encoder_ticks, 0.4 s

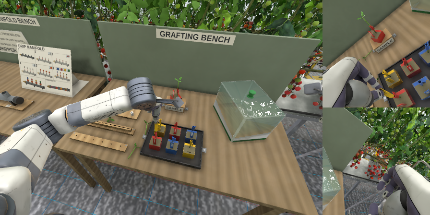R joints 65 72 -55 127 31 -89 74, 550 -376 344, 35 -19 -92, 81 -43 40, 16, tips 17 25 107, 17 69 108, 6 43 74, -10 40 66, -22 39 60. L joints 55 41 -58 121 40 -97 65, 508 142 200, -8 0 -100, -100 -4 8, 0, tips 15 -41 125, 16 -54 126, 7 -44 66, -10 -41 59, -21 -41 54. Torso joints 771. Base. Head 15 45. Camera 129 21 665, 68 18 -71, 26 -97 0
2785,2862,1420,3491,2399,1034,2891,16,17,25,107,17,69,108,6,43,74,-10,40,66,-22,39,60,2675,2509,1388,3425,2504,944,2784,0,15,-41,125,16,-54,126,7,-44,66,-10,-41,59,-21,-41,54,771,0,0,2048,2216,2559

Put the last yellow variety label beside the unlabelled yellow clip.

2785,2863,1420,3491,2399,1034,2891,16,17,25,107,17,68,108,6,43,74,-10,40,66,-21,39,60,2672,2297,1259,3388,2327,857,2933,0,16,-48,122,17,-47,123,7,-44,66,-10,-41,60,-21,-41,54,770,0,0,2048,2216,2559
